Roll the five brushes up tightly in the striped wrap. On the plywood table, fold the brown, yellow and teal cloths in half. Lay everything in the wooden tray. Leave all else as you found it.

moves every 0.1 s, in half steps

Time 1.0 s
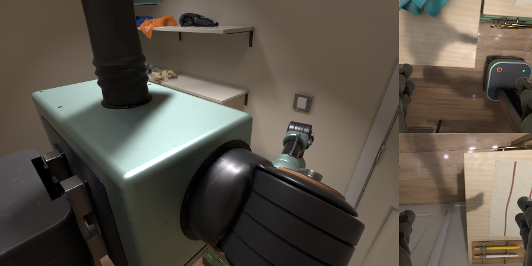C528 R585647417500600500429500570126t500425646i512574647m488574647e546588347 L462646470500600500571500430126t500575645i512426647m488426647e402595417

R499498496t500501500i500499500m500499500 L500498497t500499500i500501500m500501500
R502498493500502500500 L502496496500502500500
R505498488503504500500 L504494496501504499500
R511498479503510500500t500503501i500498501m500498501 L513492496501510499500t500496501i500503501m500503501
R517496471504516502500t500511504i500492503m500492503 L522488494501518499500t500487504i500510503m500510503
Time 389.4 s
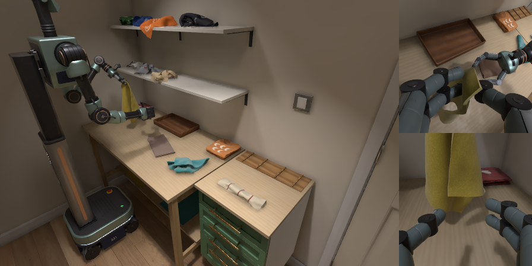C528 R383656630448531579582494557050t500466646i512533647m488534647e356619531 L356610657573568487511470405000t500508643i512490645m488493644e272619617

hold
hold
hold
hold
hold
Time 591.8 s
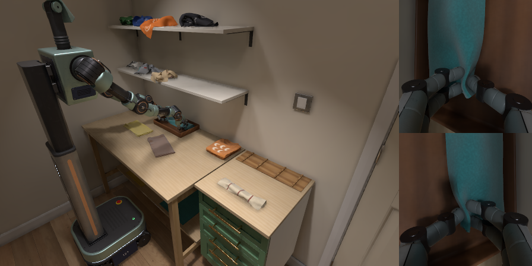C528 R463692635517580558559444559003t500490645i512509646m488511647e408610545 L423692675558579517441556441004t500511645i512491646m488490646e334610618

Rt500494500i500506500m500504500 L496494496t500506501i500493501m500494501
Rt500493501i500507501m500506500 Lt500506501i500493501m500494501
R496494496499500501500 L497494497t500505500i500495500
R496492496t500496500i500504500m500504500 L497492497499500501500i500497500m500496500
R496492496t500497500i500504500m500504500 L496492496t500503500i500497500m500497500
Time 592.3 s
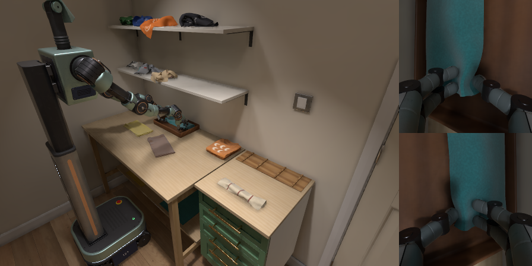C528 R463691635516581557559446560018t500482646i512517647m488517647e407610545 L423691675557580516441554440018t500518645i512483647m488483647e334610618

R496490496499500501500t500497500i500504500 L496490496499500501500t500503500i500496500m500496500
R496488496t500496500i500504500m500504500 L496488496t500504500i500496500m500496500
R496484498t500496500i500504500m500504500 L496484496t500504500i500496500m500496500
R495482497 L495482494t500504500i500497500m500497500
R496476496503500500500t500497500i500503500m500503500 L496476496500502497500t500503500i500497500m500497500
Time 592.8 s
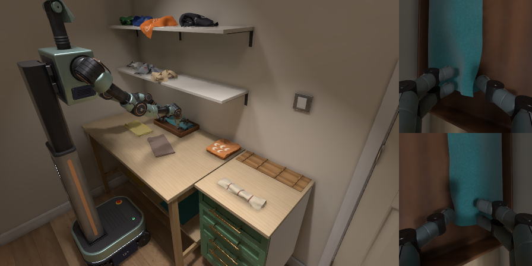C528 R462689635516581556560447560027t500477646i512522647m488522647e405613544 L422689674557581515440553440027t500523645i512478647m488478647e332613616

R495472494504498499500t500497500i500503500m500503500 L496472496502502496500t500503500i500496500m500496500
R496472493506498498500t500497500m500503500 L493472495503502495500i500497500m500497500
R495470494506498498500t500497500i500503500m500503500 L492472494502502493500t500503500i500497500m500497500
R493472493506498498500 L492470494t500502500
R491472490507498499500i500502500m500502500 L491472492502502496500
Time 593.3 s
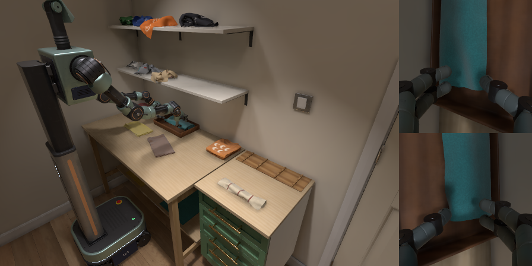C528 R461681634516578560558443558036t500473646i512526647m488526647e401617539 L421681673561578515442557442036t500527646i512474647m488474647e328618612

R491474490 L491474490502502493500
R489476488504498499500 L489476488502502493500
R491480492504498499500 L491480492
R495488494 L493486495
R497494497501500499500 L497494497
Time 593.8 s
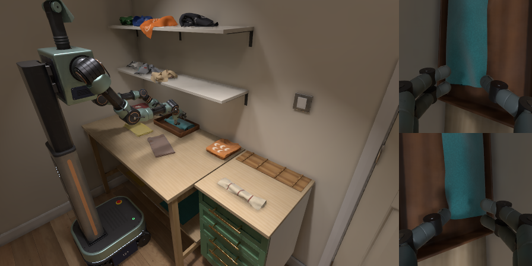C528 R459676632516576564557440557037t500472646i512527647m488527647e397621535 L419676671564575516443560443037t500528646i512473647m488473647e324621608

hold
hold
hold
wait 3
R500498500 L500498500
hold
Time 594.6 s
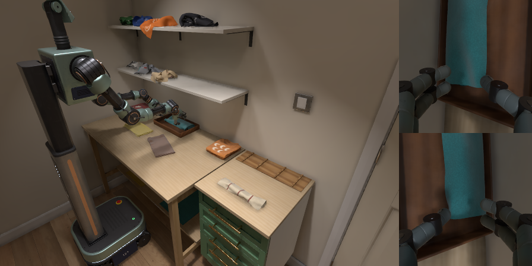C528 R459676632516575564556440557037t500472646i512527647m488527647e397621535 L419676671564575515443560443037t500528646i512473647m488473647e324621608

hold
hold
R499500499
R499508499e504508502 L499508499e501510501
R499524499e503526503 L499526499e501526501
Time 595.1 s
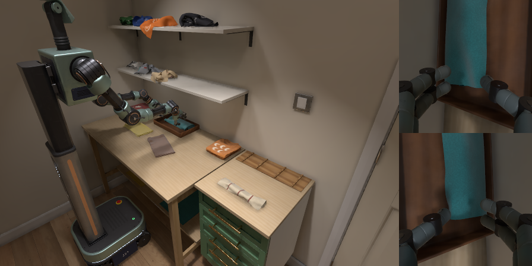C528 R459678632516575564556440557037t500472646i512527647m488527647e397622535 L419678671564575516443560443037t500528646i512473647m488473647e324622608

R497538497e501538501 L499538499e501538501
R499540499e501540501 L499540499e501542501
R499530499e503534503 L499530499e501534501
R499516499e503518503 L499516499e501520501
hold
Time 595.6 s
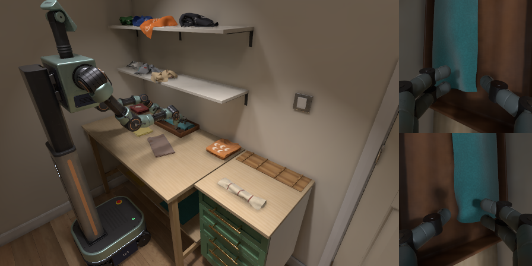C528 R459686632516575564556440557037t500472646i512527647m488527647e397631535 L420686671564575515443560443037t500528646i512473647m488473647e324631608

hold
hold
hold
R501498501 L501500501
R504500504499500501500t500499500 L504500504499500501500t500501500i500499500m500499500
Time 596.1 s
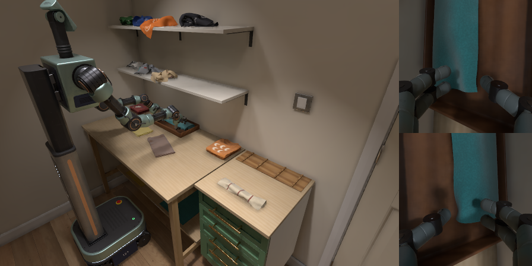C528 R459686632516575564556440557037t500472646i512527647m488527647e397631535 L420686672564576515443560443037t500528646i512473647m488473647e324631609

R511502509494502505500 L508502509497498505500
R516506512490502506500 L511506512497498508500
R518508514490502506500 L513510512494498511500
R515510514488502508500 L513512512492498512500
R509512510487502509500 L511512509491498514500
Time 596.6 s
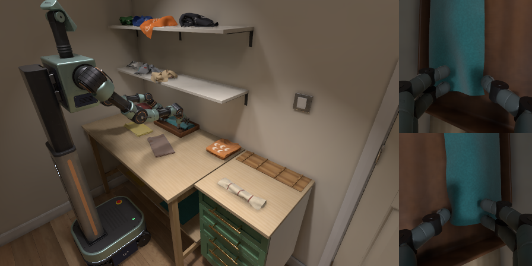C528 R463689635512581557561448560038t500471646i512527647m488527647e405623543 L423689675557581513440552440039t500529646i512473647m488473647e331624615

R505514506485502510500 L505514506491498514500
R504518504487500509500 L504516504491498514500
R501516501488500508500t500501500i500499500m500499500 L501514501491500511500t500499500i500501500m500501500
R499508499t500504499i500497499m500497499 L499508499495500507500t500496499i500503499m500504499
R496506496t500507499i500495499m500495499 Lt500494499i500506499m500506499
